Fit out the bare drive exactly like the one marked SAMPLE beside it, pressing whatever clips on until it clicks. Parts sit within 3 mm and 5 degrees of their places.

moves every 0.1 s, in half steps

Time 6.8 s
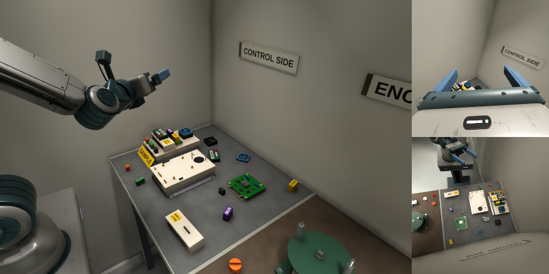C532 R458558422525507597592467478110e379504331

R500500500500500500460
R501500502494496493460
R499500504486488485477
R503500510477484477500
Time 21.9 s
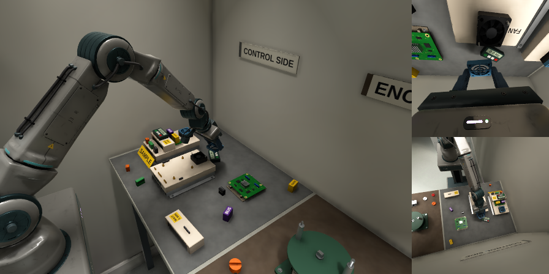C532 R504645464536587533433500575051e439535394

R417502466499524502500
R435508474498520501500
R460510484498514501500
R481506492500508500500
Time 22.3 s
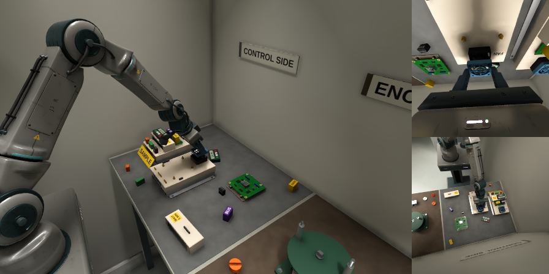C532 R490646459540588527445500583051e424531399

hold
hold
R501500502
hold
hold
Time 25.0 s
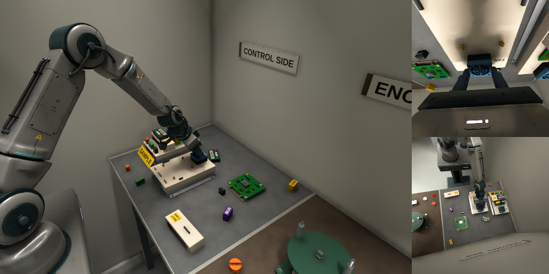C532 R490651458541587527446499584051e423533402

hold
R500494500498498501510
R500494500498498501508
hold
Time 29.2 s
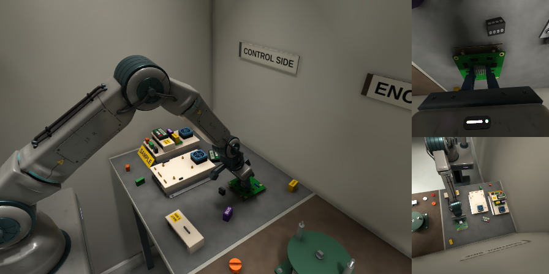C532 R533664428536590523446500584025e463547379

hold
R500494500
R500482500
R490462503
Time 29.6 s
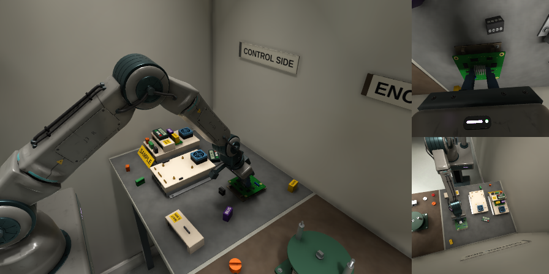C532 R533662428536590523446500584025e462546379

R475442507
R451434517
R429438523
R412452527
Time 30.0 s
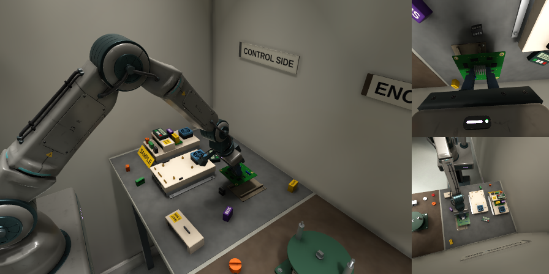C532 R522650432536590524446500584025e454536379

R404464528
R402474528
R399480527
R399486525
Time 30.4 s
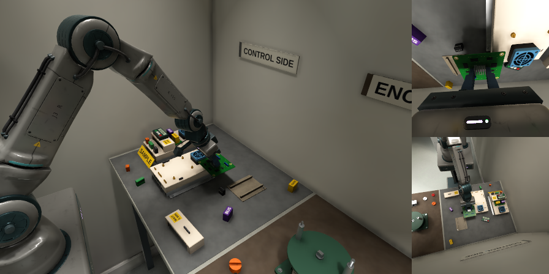C532 R502645437536590524446500584025e438527384

R398488523
R398492523
R397494523
R398500521
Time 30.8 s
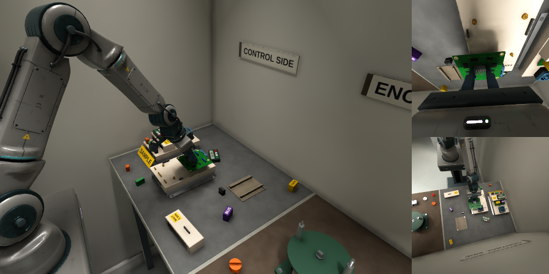C532 R481643442536590524446499584025e422522389

R403504517
R424516512
R456532507
R482536503
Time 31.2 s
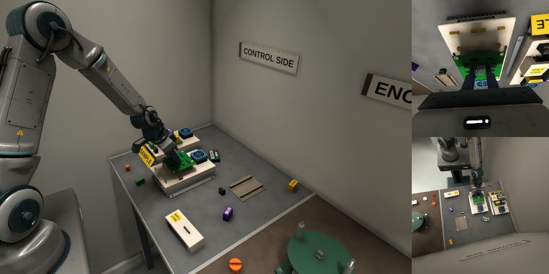C532 R468648444536590524446500584025e410522394

R496522501
hold
hold
hold
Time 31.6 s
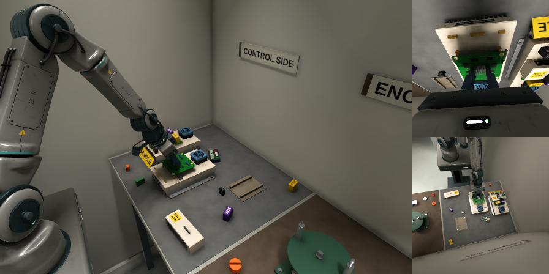C532 R468649444536590524446499584025e410524396

R502504499
R502508499
R502512499
R500514500
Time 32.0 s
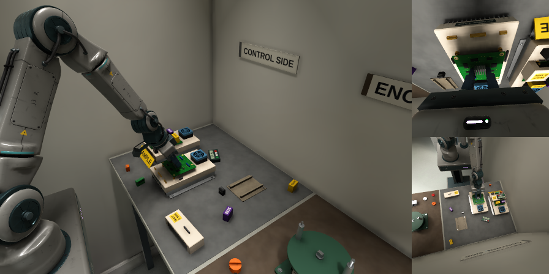C532 R468651444536590524446499584025e411524397

R500514500
R500514500
R500510500
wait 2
R500502500500500500510
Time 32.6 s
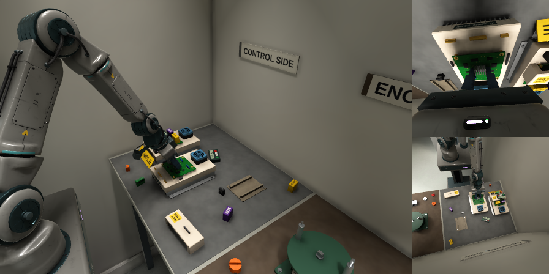C532 R468653444536590524446500584025e411526399

R500502500500500500508
hold
hold
hold
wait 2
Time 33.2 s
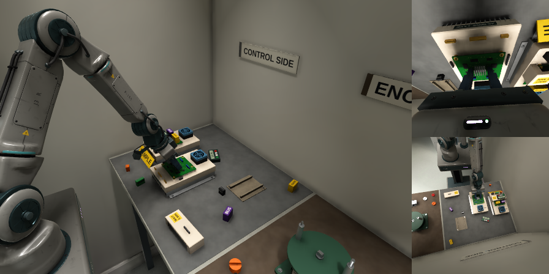C532 R468654444536590524446500584033e411526399

hold
R500486500
R505470497
R528460474
R555464448
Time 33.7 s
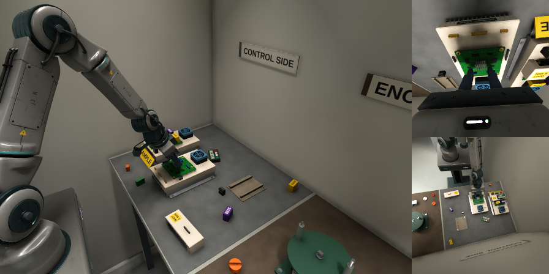C532 R470649443536590524446500584033e412523395

R574474429500498500500
R580484421500494500504
R578494419500488500500
R575500422501482502500
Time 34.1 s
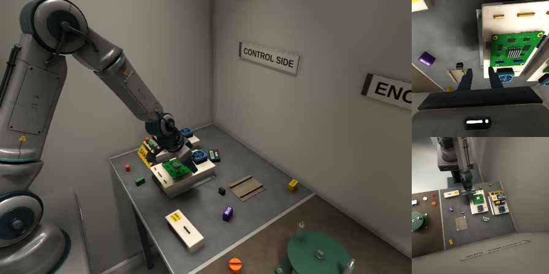C532 R485645428535590525442500582037e426519381

R571504423501476502500
R571506423500476500500
R572512419500476500500e582518396
R571518417500474500500
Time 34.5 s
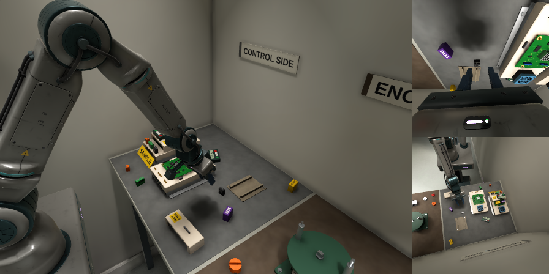C532 R500646412530590530430500571037e444521361

R567526418500470500500
R562532422500468500500
R549540435502470499500
R532544456502478499500
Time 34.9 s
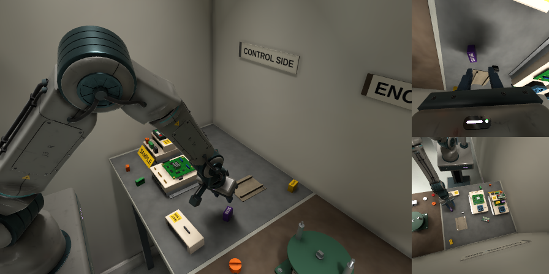C532 R512653397524590535416500555037e460530338

R517536477500486500500
R506520492
R501506498500498500500
hold
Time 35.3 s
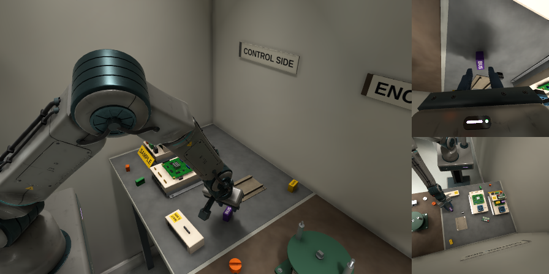C532 R514658394521590537413500549037e464535333

hold
R501514502500502500500
R501528504500504500500
R503536503500504500500
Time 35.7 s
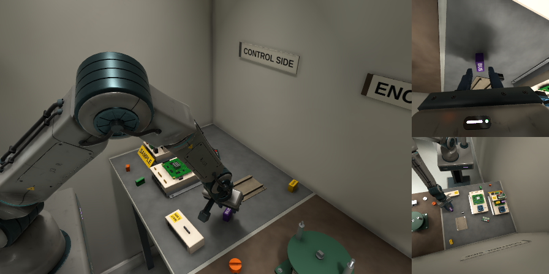C532 R514660394521590537414500550037e466537334

R503532505
R502524501
R501516502
R500508500
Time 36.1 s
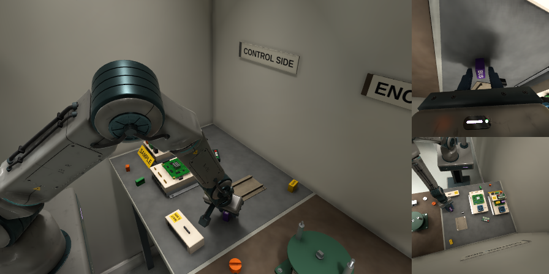C532 R515665395522590537414500551037e468540337

hold
hold
hold
R500500500500500500463
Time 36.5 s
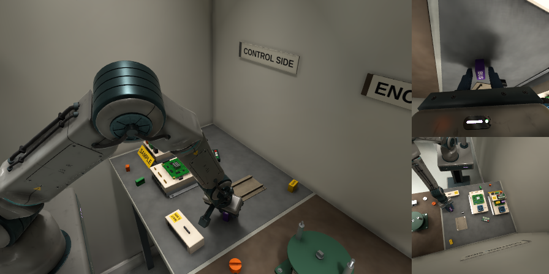C532 R515666395522590537414500551034e468540337

hold
hold
hold
R500494500
R500482500
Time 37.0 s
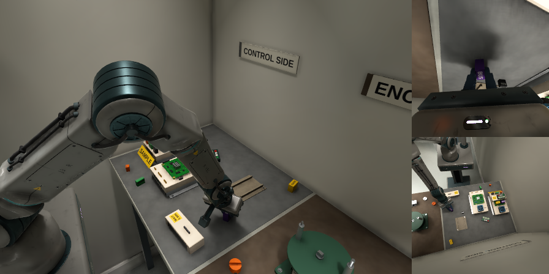C532 R515666395522590537414500551019e468540337

R501472502500508500500
R499468504500522500500
R496470509500534500500
R493470514500540500500
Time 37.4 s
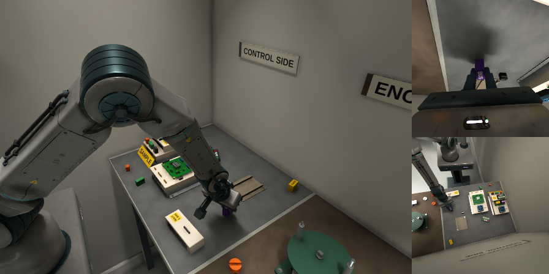C532 R515660396526590534421500562019e463534342

R491470519500540500500
R488472524498540501500
R485474529498540501500
R480476534500540500500
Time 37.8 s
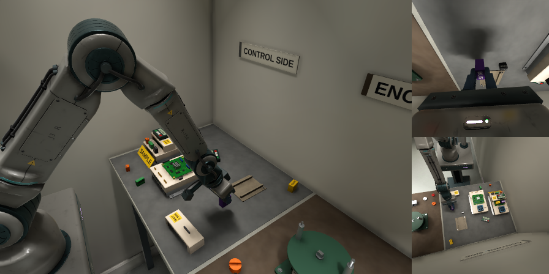C532 R512654400534590525442499581019e453527360

R477478539500540500500
R474482542500540500500
R473482546498538501500
R470484549498538499500
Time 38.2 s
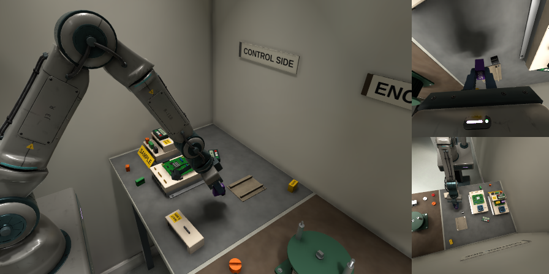C532 R507650409540591515466499594019e438524379

R466486552499540498500
R462488553500540500500
R462488553500540500500
R463490555500538500500
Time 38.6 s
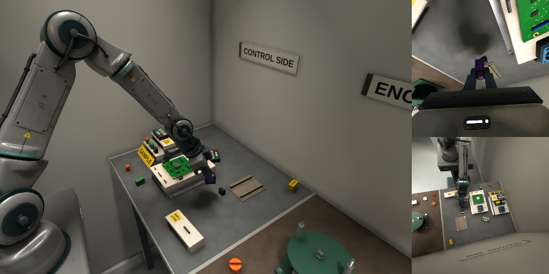C532 R500647419542591504493499600019e420528397

R461492556499538498500
R459494554498538501500
R459494554498540501500
R460496552500540500500
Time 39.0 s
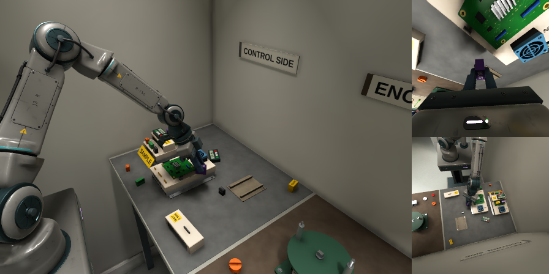C532 R491646431541591492520499598019e404536411

R459498550500540500500
R461498548500540500500
R462498545500538500500
R462500543500538500500
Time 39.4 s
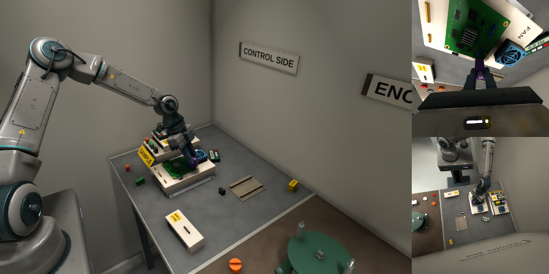C532 R483646441538591481546499589019e393546419

R463500541500540500500
R467502538500540500500
R471502532500540500500
R474502528500538500500
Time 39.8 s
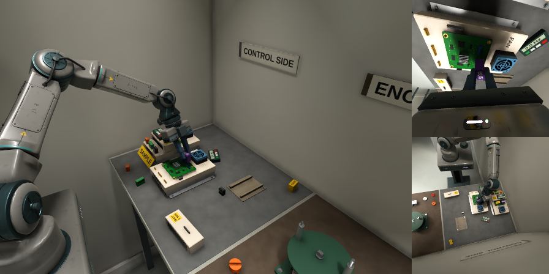C532 R476646448531591472569499572019e389554424

R475504523500536500500
R477508523500530500500
R484508517500522500500
hold
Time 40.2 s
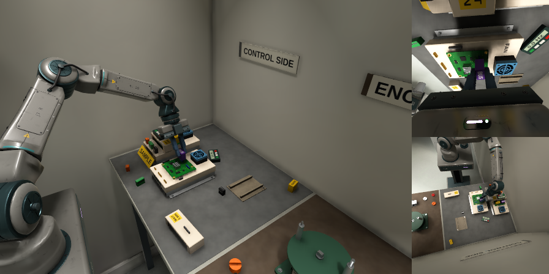C532 R471647453525591466583499556019e390560427

hold
hold
hold
R500504500
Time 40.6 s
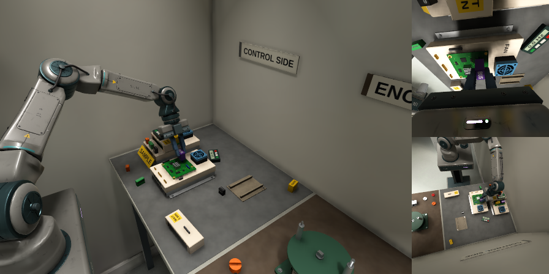C532 R471647453524591466583499555019e390560427

R500508500
R500512500
R500512500
R500518500
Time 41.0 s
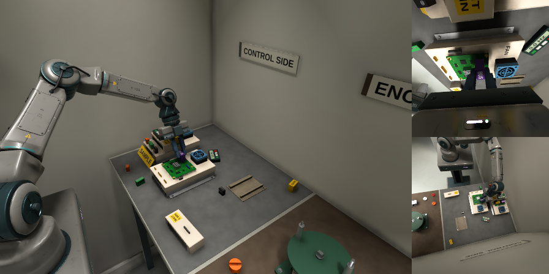C532 R471649453524591466583499555019e390561427

R500522500
R500522500
hold
hold
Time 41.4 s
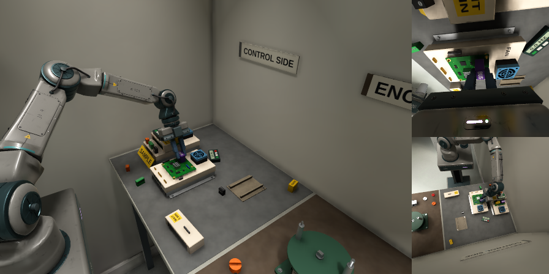C532 R471650453525591465583499555019e390562428

R500522500
R500526500
R500534500
R500538500
R500534500
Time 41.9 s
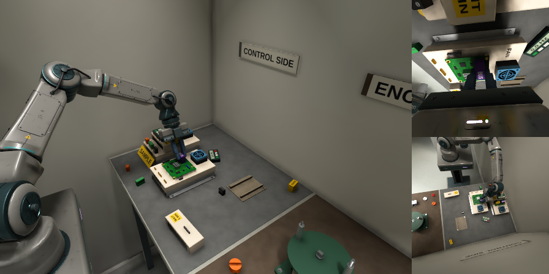C532 R471651453525591465583499555019e391563428

R500532500
R500522500
R500512500
R500506500
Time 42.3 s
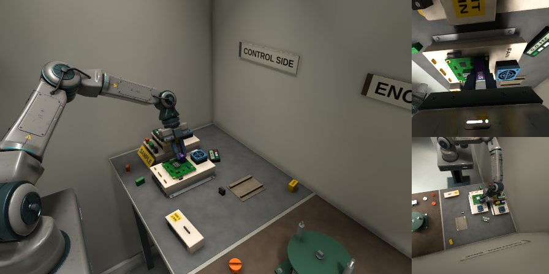C532 R471651453525591465583499555019e390563428

R500502500
hold
R500500500
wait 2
R500502500500498500510
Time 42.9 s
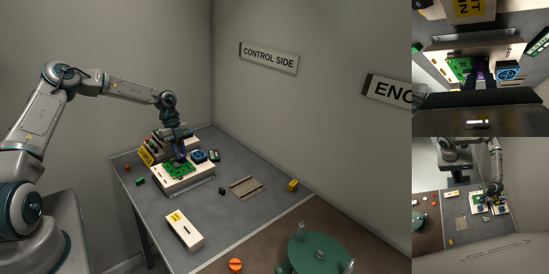C532 R471651453524591465583499555019e390562428

R500502500500498500508
R500500500
hold
hold
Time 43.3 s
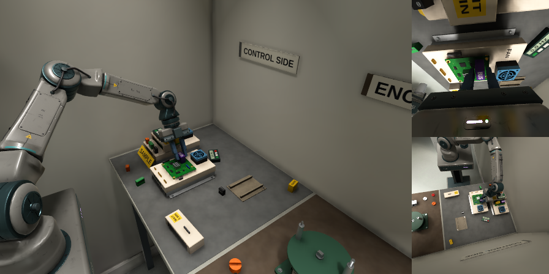C532 R471651453525591466583499556027e390562428

R500500500
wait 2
R500478500e493494498
R502458501500498500500
R508462500500484500500
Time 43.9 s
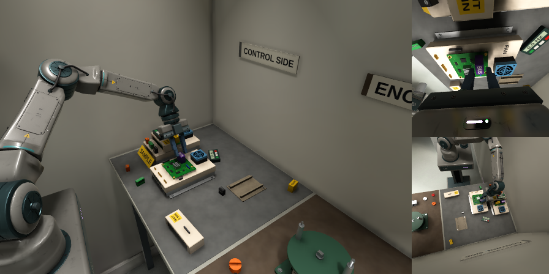C532 R471646454525591466582499557027e389561427

R516482498500472500500
R528494497500464500500
R538494496499462498510
R552496493498460499500
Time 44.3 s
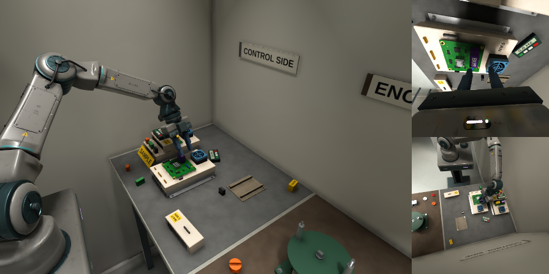C532 R477644453533590473565499576037e390556425

R561498490498460499500
R573498487500462500500
R579498485500462500500
R589498483500462500500
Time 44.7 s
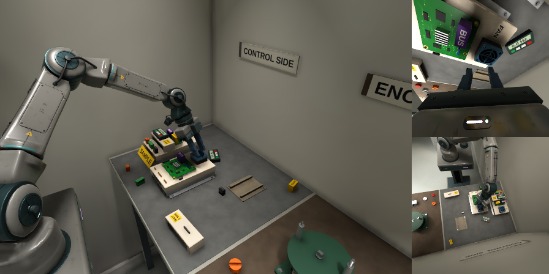C532 R492644450540590482542499591037e399552423

R592500482499462498500
R600500480501462498500
R602502477501460498500
R605502474500462500500
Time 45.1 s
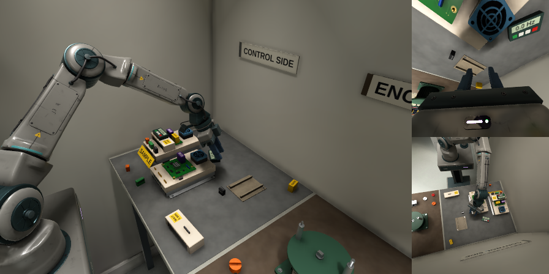C532 R513644446544589493517499599037e415549418

R607504474500462500500
R609504473502462499500
R606506472501462498500
R606506470501462498500
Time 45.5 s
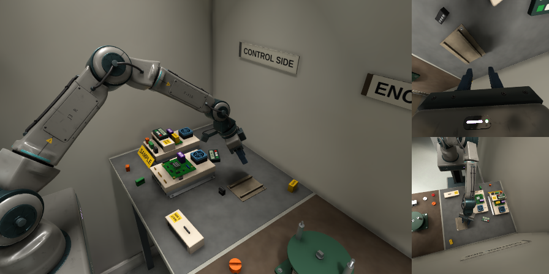C532 R534645441545589505491499600037e435548409

R603510469499462498500
R601510467502462499500
R597512468502460499500
R591514470502460499500
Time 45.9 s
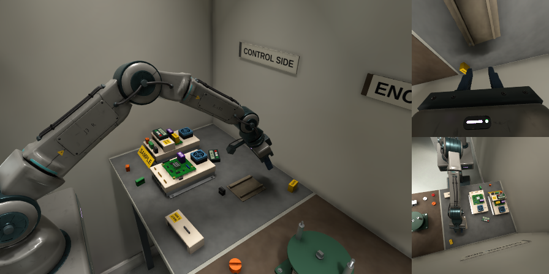C532 R555647434543589517464499593037e456553395

R584516472499460498500
R576520474501462498500
R569520478502462499500
R558522478502462499500
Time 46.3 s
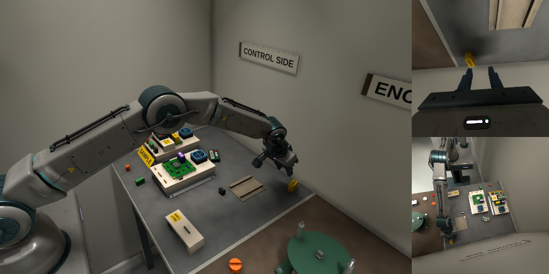C532 R570651429538588528441500581037e471564381

R547524483501462498500
R534528487501474498500
R526530489500486500500
R513522494
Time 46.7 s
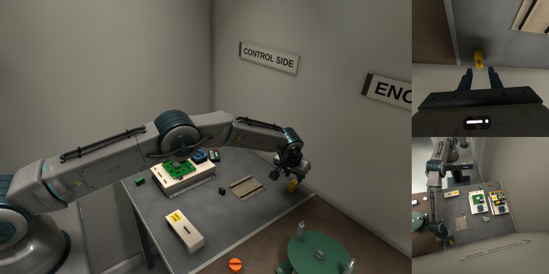C532 R577657426533588534429500570037e479577374

hold
hold
hold
hold
R502514501
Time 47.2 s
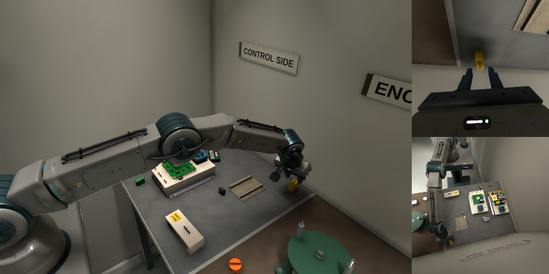C532 R577657426533588534429500570037e479579374

R502528501502498499500
R502538501
R504534501
R502526501
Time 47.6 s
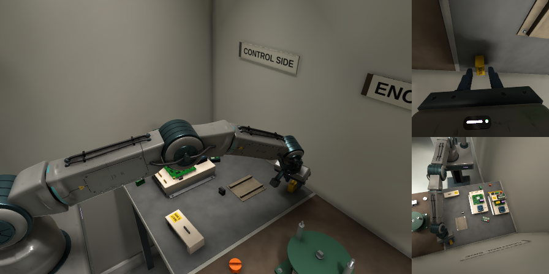C532 R578663426533588535428499570037e481584374

R501516504
R501508502
hold
hold
